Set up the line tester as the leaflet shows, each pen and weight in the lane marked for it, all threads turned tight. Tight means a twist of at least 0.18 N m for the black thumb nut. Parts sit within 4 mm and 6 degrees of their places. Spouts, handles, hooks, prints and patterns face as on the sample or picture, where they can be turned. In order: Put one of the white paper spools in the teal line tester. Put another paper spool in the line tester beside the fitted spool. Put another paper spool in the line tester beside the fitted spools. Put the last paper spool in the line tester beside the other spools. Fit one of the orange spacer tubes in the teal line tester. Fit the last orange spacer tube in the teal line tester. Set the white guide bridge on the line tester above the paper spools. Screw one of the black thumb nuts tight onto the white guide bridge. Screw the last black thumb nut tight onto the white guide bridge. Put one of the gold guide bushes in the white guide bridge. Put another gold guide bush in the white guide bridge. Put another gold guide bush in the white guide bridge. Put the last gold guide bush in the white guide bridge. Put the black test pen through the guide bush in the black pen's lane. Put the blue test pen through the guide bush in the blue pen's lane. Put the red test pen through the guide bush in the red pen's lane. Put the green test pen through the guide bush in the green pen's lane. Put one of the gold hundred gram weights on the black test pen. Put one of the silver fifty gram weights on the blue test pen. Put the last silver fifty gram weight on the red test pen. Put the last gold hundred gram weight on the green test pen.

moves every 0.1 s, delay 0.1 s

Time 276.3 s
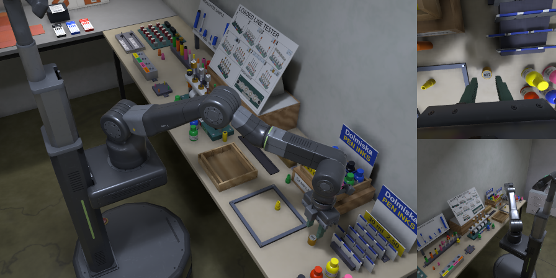C540 R578756443500600500545500411037e505677497

R499522500
R499523500
R499518500499500500500
R499513501
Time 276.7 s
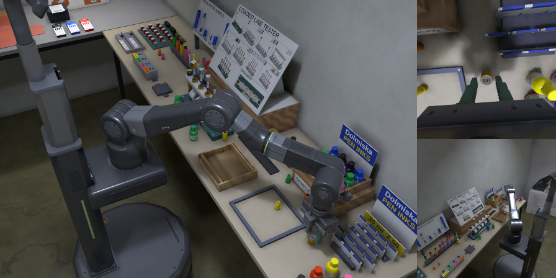C540 R578765443500600501545500411037e507681497

R499506501
hold
hold
hold
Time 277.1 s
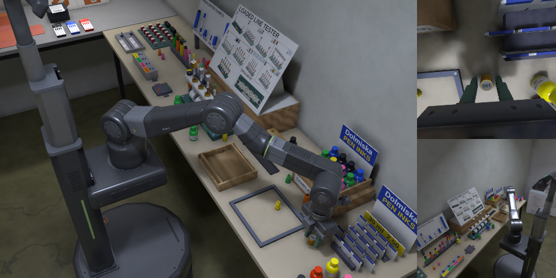C540 R578769443500600500545500411037e508682496

R499499501500500500482
hold
hold
hold
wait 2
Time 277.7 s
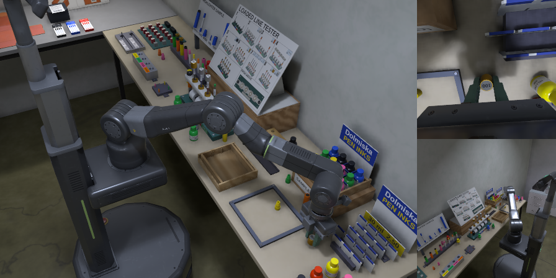C540 R578769443500600500545500411025e508682497

R498498500
R497491503
R494483509
R486476521500497500500
R478473532500493500500
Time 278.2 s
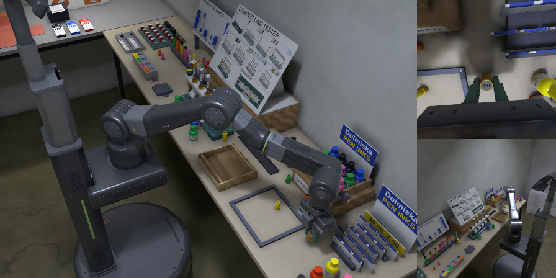C540 R577764445500600500545500411025e506679498

R473471541500487500500
R470473545501482500500
R468475546501476500500
R468475546500470501500
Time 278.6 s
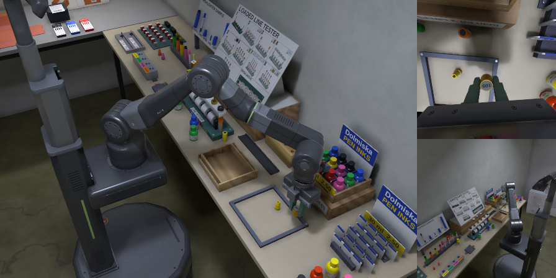C540 R565753463500600500564500423025e497657508

R468474547500466501500
R469475547500463500500
R469475546501462500500
R468475547501462501500
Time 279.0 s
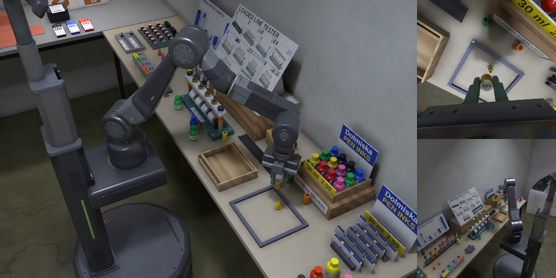C540 R552743483500600500594499465025e483640520

R469475547500462500500
R469475547500462500500
R469475546500462500500
R469475546501462501500
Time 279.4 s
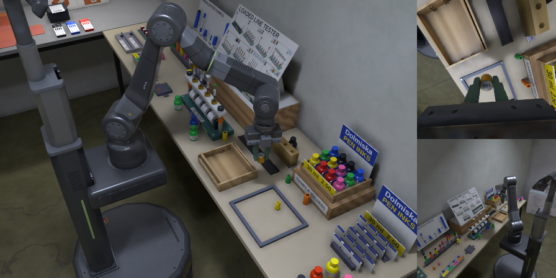C540 R539733503500600500598500521025e467628532

R469475547501462501500
R470475547501462500500
R470475548500462500500
R471475548500462500500
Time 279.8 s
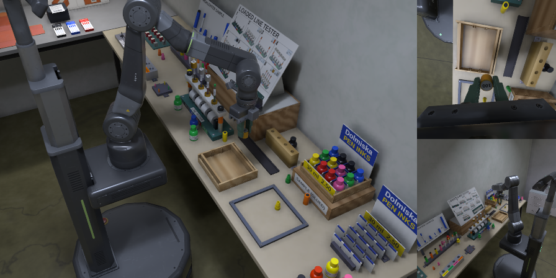C540 R526722523500600500571500570025e449621540

R471475548501462500500
R472475548501462500500
R473475549500462501500
R475475550500463501500
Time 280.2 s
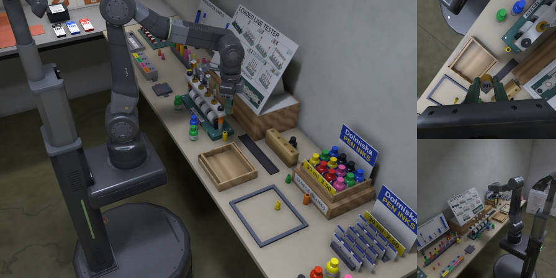C540 R514712543500600500522500598025e430617543

R476475550501466501500
R478475551501469500500
R484476553501475500500
R491478554501481500500
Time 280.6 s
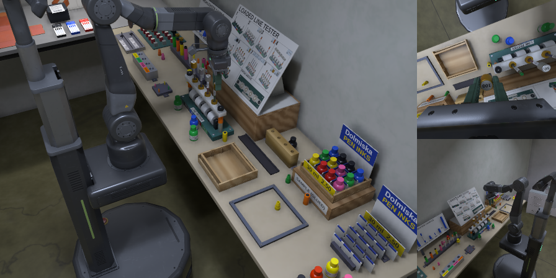C540 R504702565500600499473501596025e419616541

R497488550501488501500
R500499542501493501500
R501509527
R501513513500499500500
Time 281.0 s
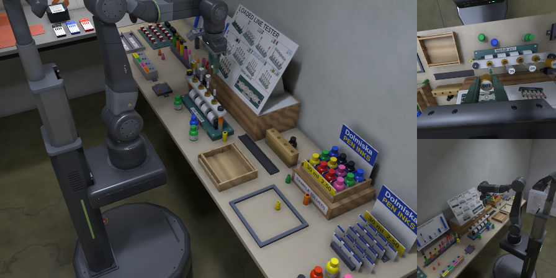C540 R502699584500600500457500590025e422616543

R500509504
hold
R500500500
hold
hold
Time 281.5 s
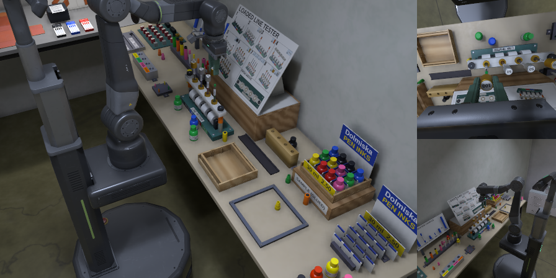C540 R502702586500600500457500590025e424616545

hold
R500500499
R501500499
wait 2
R499499499
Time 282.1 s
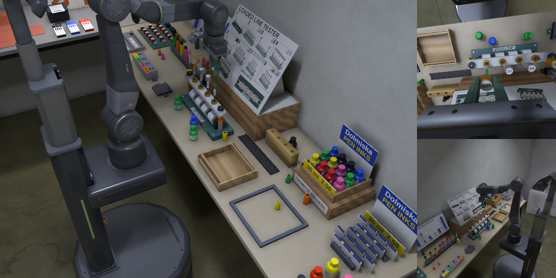C540 R503702586500600500457500590025e424616545

hold
R500505500
R501513501500501500500
R502520501
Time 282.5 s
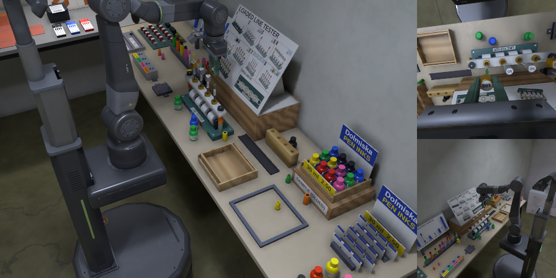C540 R502703586500600500457500590025e424616545

R501523501
R500520500
R499514500
R499509500
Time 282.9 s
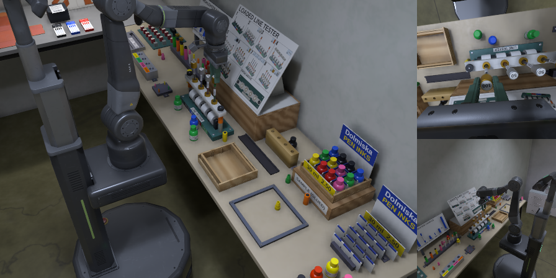C540 R503712586499600500458500591025e427617548

R499508499
R498508499
R497508499
R497506499
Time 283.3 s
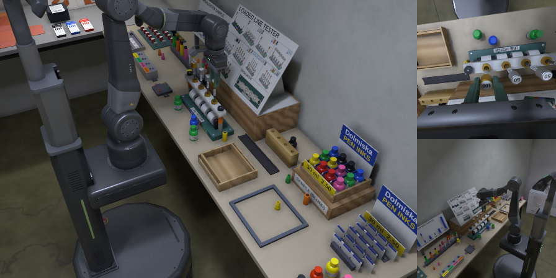C540 R503716586500600500458500591025e428617549

hold
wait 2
R499500499500500500521
hold
hold
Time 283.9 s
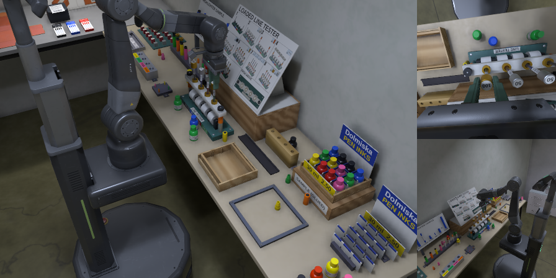C540 R502718586500600500458500591025e429617549

hold
hold
hold
R500495500
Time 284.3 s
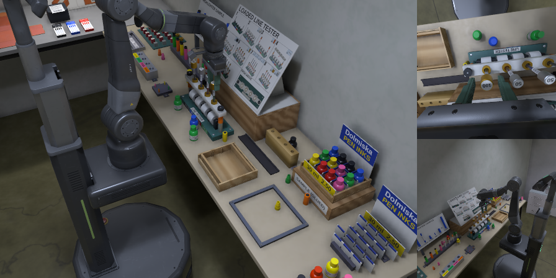C540 R502718585500600500458500591046e428617549

R500488500
R499480501501509500500
R498475502501524500500
R497475503500537500500
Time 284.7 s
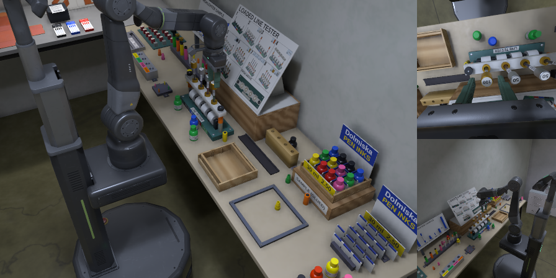C540 R502713586500600500462500593046e427617548

R497481503499545500500
R497485503500548500500
R497486504500549500500
R496486504500549500500
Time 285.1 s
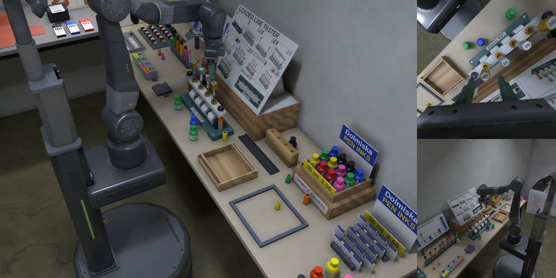C540 R501705587500600500523500597046e424616545

R495487505500549500500
R494487505500549500500
R494488506500549500500
R494488507500549500500
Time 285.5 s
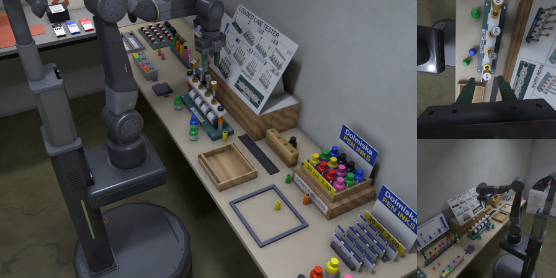C540 R499699589500600500582499557046e422616544

R494489508500549500500
R493490508500549501500
R493491508501549501500
R492490510501549500500
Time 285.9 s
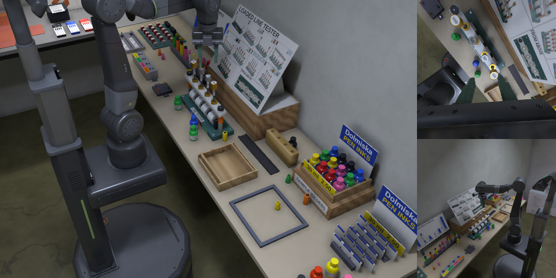C540 R496694593500600500599500488046e420616543

R490489512500549500500
R490492512500540500500
R491498511500524500500
R493501507500511501500
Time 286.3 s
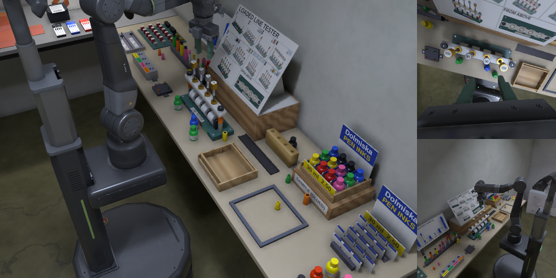C540 R492690597501600500570500428046e420616542

R496501503
hold
hold
hold
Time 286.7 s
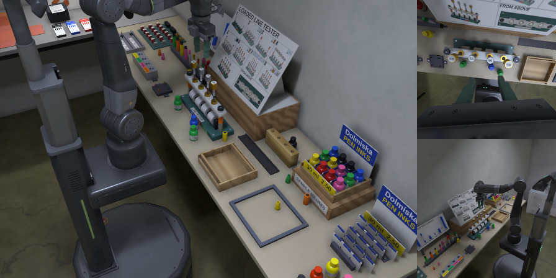C540 R491691599500600500562500422046e420616542

hold
hold
hold
hold
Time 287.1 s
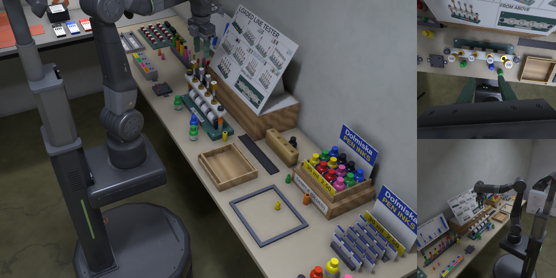C540 R491691599500600500563500422046e420616542

hold
hold
hold
hold
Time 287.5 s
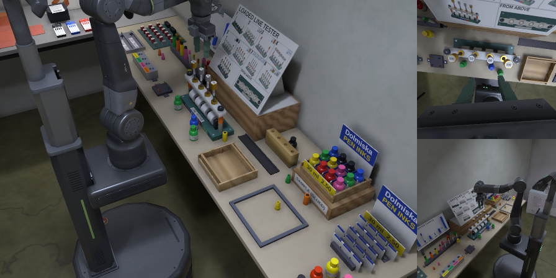C540 R491691599500600500563500422046e420616542

done
